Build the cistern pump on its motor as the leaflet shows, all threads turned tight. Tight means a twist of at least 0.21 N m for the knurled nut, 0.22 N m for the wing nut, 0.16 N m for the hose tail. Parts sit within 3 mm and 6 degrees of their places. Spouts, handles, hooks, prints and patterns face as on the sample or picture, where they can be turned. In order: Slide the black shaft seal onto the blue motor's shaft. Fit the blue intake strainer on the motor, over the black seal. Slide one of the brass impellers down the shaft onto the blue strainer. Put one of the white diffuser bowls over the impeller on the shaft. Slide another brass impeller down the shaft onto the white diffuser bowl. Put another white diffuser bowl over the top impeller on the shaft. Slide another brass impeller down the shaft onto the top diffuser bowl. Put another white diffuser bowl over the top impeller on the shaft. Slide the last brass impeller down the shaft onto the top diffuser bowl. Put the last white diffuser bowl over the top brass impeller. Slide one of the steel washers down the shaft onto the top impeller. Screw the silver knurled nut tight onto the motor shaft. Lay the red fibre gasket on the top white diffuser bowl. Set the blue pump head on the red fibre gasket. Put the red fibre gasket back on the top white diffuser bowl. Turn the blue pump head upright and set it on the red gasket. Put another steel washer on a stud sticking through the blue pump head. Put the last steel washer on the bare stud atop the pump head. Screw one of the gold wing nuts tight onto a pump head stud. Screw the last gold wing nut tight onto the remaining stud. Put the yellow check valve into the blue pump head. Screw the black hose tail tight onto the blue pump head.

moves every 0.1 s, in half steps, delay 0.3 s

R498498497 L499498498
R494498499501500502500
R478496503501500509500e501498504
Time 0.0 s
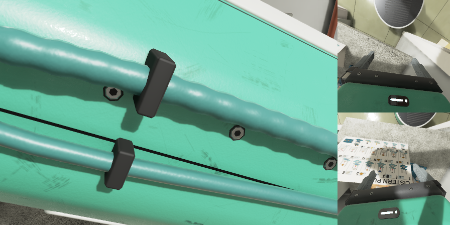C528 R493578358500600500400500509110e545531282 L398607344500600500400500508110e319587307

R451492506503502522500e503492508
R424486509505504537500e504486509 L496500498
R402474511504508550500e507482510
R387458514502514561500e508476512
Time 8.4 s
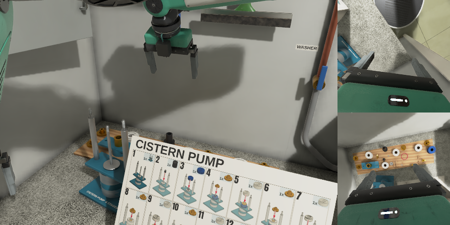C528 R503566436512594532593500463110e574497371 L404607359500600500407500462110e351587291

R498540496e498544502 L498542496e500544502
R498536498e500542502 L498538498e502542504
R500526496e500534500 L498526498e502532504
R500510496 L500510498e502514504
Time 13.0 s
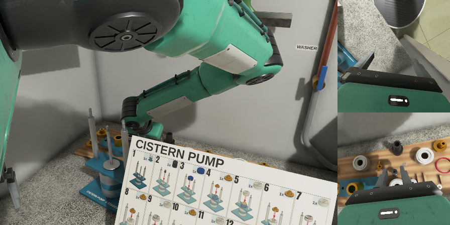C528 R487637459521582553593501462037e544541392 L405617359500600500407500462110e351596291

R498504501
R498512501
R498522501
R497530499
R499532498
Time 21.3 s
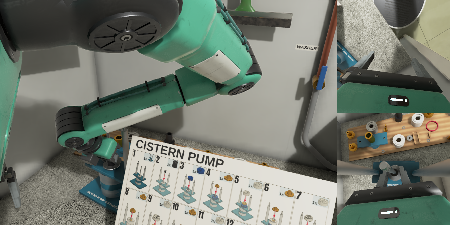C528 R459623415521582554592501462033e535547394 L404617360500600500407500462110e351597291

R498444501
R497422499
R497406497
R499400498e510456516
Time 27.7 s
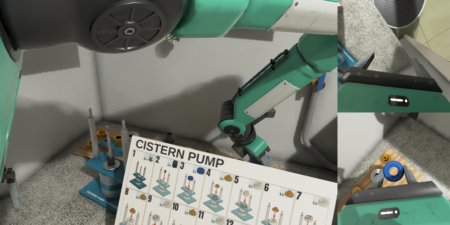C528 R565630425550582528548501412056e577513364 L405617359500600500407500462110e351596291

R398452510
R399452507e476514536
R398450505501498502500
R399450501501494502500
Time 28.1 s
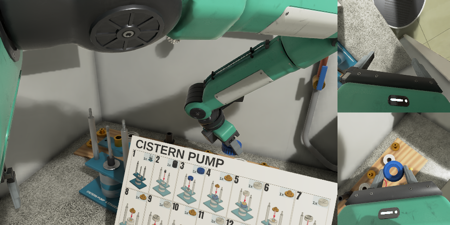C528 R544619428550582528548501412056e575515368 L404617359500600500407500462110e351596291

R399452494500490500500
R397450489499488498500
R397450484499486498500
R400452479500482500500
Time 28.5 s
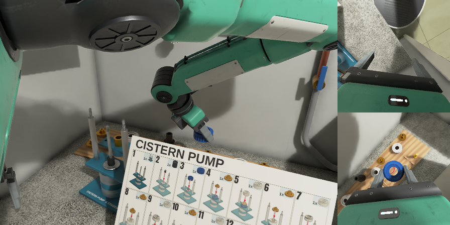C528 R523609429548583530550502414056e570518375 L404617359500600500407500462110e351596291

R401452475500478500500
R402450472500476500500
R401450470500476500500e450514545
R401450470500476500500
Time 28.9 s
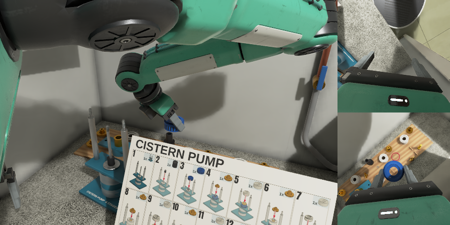C528 R502599426545582535560501420056e563522382 L404617359500600500407500462110e351596291

R401452470499476498500
R404454472499476498500
R413460475500478500500
R429478478500484500500
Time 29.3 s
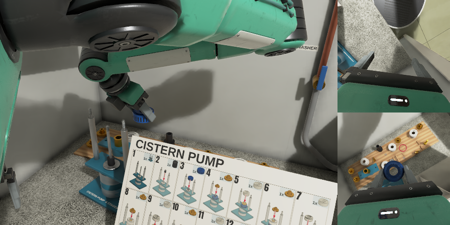C528 R481588420538582543574501433056e553526391 L405617359500600500407500462110e351597291

R450500483500488500500
R471524489
R485538493500496500500
R494534494
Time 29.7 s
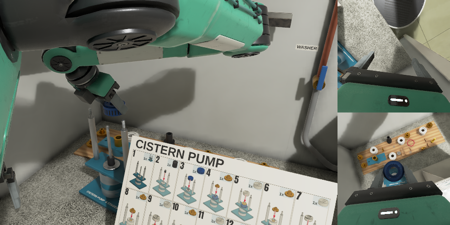C528 R464582415532582548583500444056e539529400 L404617359500600500407500462110e351597291

R497520497
R499508496
hold
R499498496
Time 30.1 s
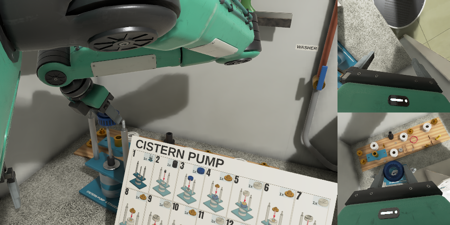C528 R461589414531582548584500446056e535533401 L405617359500600500407500462110e351597291

hold
R497498499
R492504496503498501500
R490512495
R492530494
R496548495
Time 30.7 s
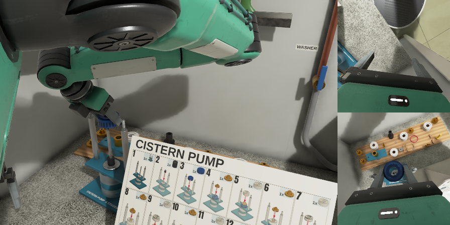C528 R461590414531582548584500446056e535534401 L405617359500600500407500462110e351597291

R499562496e494518496
R499568498
R499570498
R499570496
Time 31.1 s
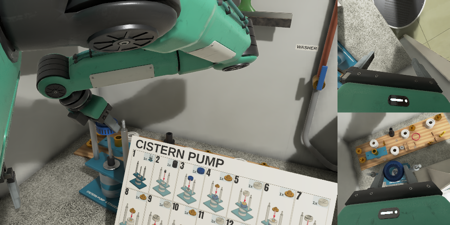C528 R460596414530581549585501447056e534537400 L404617359500600500407500462110e351597291

R499568496
R497564497
R499548496
R499532498
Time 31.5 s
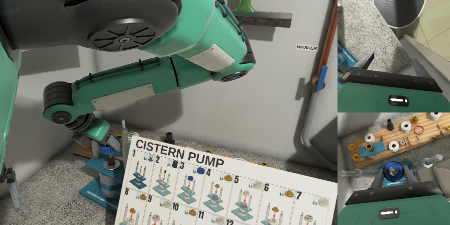C528 R460612414530582549585501447056e532542398 L405617359500600500407500462110e351596291

R499518498
R499512498
R499506498
hold
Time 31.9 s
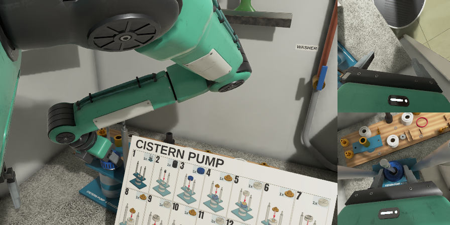C528 R460623414530582549585501447056e530547397 L404617359500600500407500462110e351596291

hold
R499500498500500500510
R499500498500500500509
hold
hold
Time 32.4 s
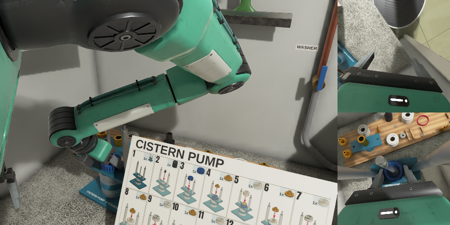C528 R460624414530582549585501447056e530548396 L405617359500600500407500462110e351596291

R499490496
R499476496
R497454499
R497426499
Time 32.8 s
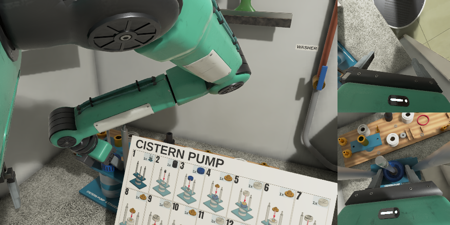C528 R460625414530582549585501447065e529548396 L404617359500600500407500462110e351596291

R497404499e514458516
R499392498500500500500
R497390499
R499388498
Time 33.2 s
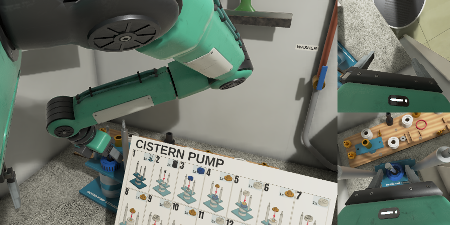C528 R459616414530582549585501447065e531545398 L405617359500600500407500462110e351596291

R500398500500500500500
R503418501
R510446505
R520476510
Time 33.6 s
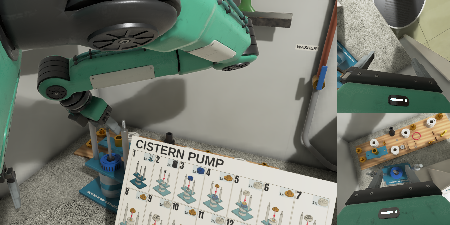C528 R459590414529582549585501447065e534533401 L405617359500600500407500462110e351596291

R539506521
R557532531
R571548539500500500469
R578552543
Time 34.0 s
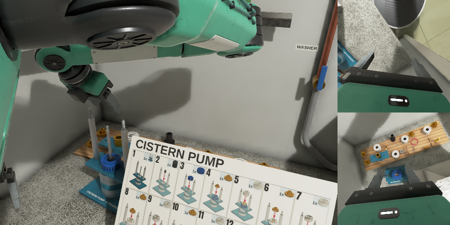C528 R462581415529582549585501447065e537529401 L404617359500600500407500462110e351596291

R581554546
R581556546502500499500e547478465
R579556545e541482467
R579556545e534488469
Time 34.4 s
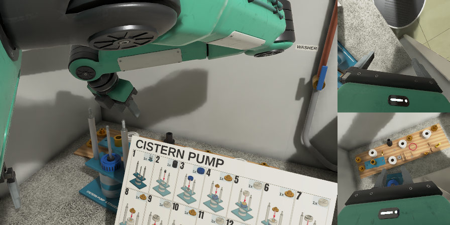C528 R476590424529582549585501447033e550526393 L405617359500600500407500462110e351596291

R581556544
R583556546
R581554546
R581556546
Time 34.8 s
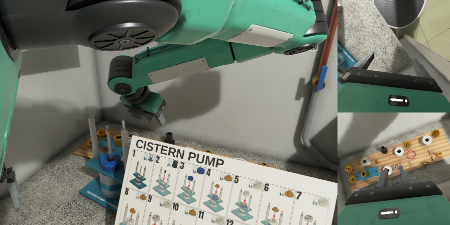C528 R493603434530582549585501447034e560523385 L404617359500600500407500462110e351596291

R579556545
R579554545
R578554543
R573554541
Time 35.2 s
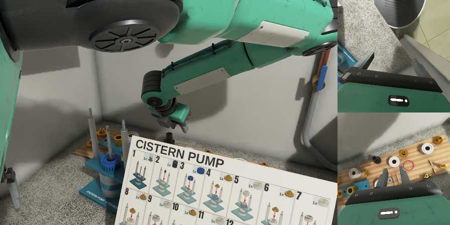C528 R510615445530582549585501447034e564522381 L405617359500600500407500462110e351597291

R560556532
R541558522
R523552511e478524516
R510540503
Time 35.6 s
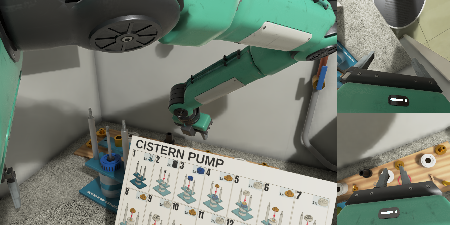C528 R527628455529582549585501447034e564524379 L405617359500600500407500462110e351597291

R502522499
hold
R499498496
hold
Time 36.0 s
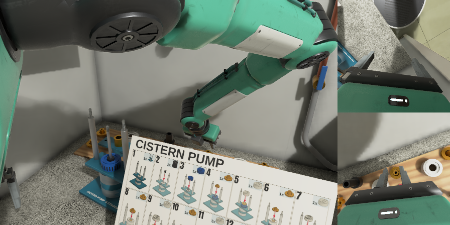C528 R533639459529582549585501447034e561529382 L405617360500600500407500462110e351597291

hold
R499504498
R501510496
R502518493
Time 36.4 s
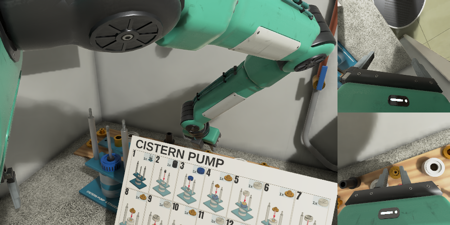C528 R533641458529582549585502447034e560530382 L405617359500600500407500462110e351597291

R500520494
R499516496
R499510498
hold
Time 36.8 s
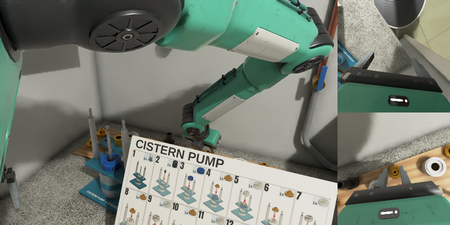C528 R534643458529582549585502447034e560531382 L405617359500600500407500462110e351597291

hold
R499496498500500500466
hold
hold
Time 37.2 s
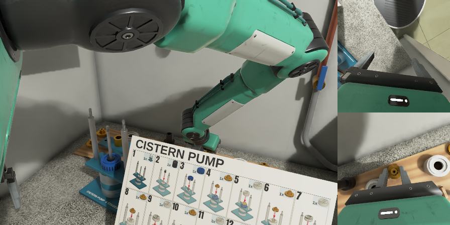C528 R534646458529582549585502447034e558533383 L405617359500600500407500462110e351597291

hold
R499496498
R499486498
R499470498
R494450496
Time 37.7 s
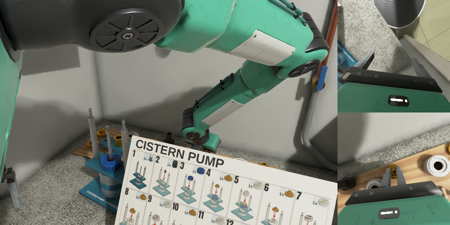C528 R534646458529582549585502447016e558533383 L405617359500600500407500462110e351597291

R489436493
R476432485
R460436476
R442440465500498500500
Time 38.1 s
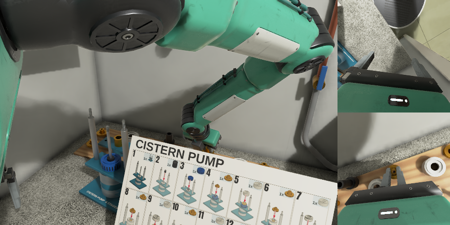C528 R533641458529582549585502447016e561530382 L405617360500600500407500462110e351597291

R428440457
R423438454499498498500
R422440453499498498500
R422440453500498500500e490492514
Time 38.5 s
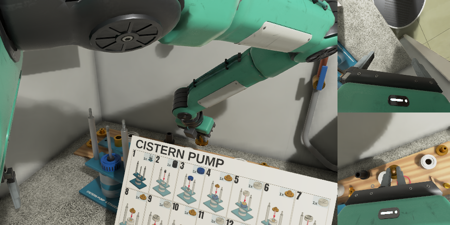C528 R526628453529582549585502447016e565524379 L405617359500600500407500462110e351597291

R421440453500496500500
R422440453
R422440453500498500500
R423440454500498500500
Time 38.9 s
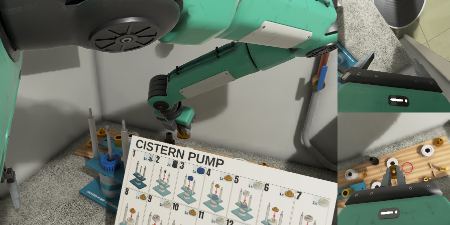C528 R508613442528582550586501449016e564521381 L405617359500600500407500462110e351596291

R421440453500498500500
R420440451500498500500
R421440453
R422440453500498500500
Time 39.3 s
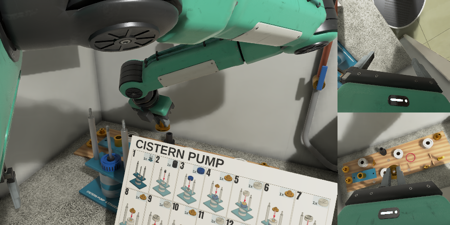C528 R493602434527582550587501451016e561522384 L405617359500600500407500462110e351596291

R422442453e443512545
R428446455499498498500e438508547
R435454459499498498500
R449476469500498500500
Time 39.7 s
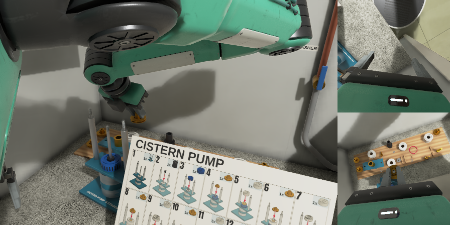C528 R477590424527582551588501452016e553525391 L404617359500600500407500462110e351596291

R464498476
R480522484
R489536491
R494532496
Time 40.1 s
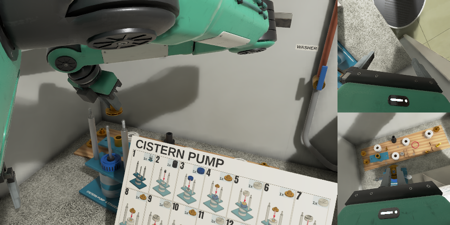C528 R464581416526582551589501454016e541528399 L404617359500600500407500462110e351596291

R497520497
hold
hold
hold
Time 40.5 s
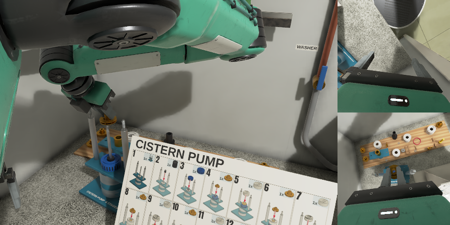C528 R461587414526582551589500454016e537532400 L405617359500600500407500462110e351596291

hold
R497502497500498500500
R494506496
R494508496
R494508496
